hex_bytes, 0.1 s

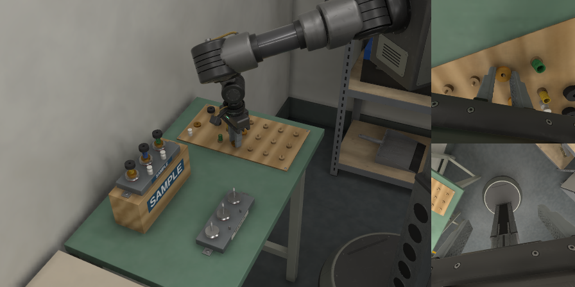R 556 647 1512, 0 100 0, 93 0 37, 110. L 7 1103 1331, 0 100 0, -51 0 86, 24. Base. Camera 1125, -3 64 77, 100 5 0

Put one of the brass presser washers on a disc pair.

80080080080080080000080A7F776C800800800D25800800800
